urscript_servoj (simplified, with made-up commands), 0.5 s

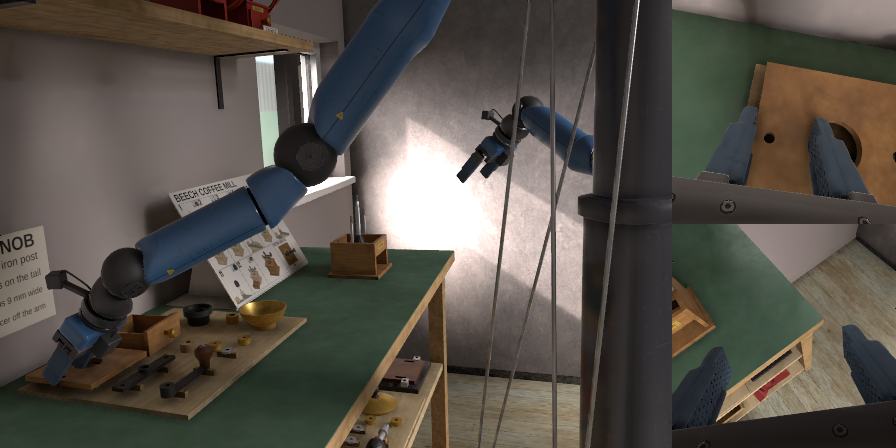R joints 0 10 106 18 -74 156, 623 -149 1041, 64 30 -71, 42 -91 0, 94. L joints 85 32 36 37 -36 123, 211 834 838, 41 53 -74, 79 -61 0, 45. Torso joints 785. Base. Camera -799 655 1219, 94 -27 -18, -29 -96 -6
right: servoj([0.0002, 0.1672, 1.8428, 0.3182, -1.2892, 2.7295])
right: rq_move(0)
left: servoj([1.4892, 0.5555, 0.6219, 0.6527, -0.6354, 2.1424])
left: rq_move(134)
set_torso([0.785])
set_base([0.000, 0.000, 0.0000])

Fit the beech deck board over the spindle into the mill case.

right: servoj([0.0015, 0.1669, 1.8430, 0.3194, -1.2894, 2.7286])
left: servoj([1.4865, 0.4840, 0.8406, 0.5627, -0.7158, 2.1546])
left: rq_move(160)
set_base([0.000, 0.000, -0.0001])
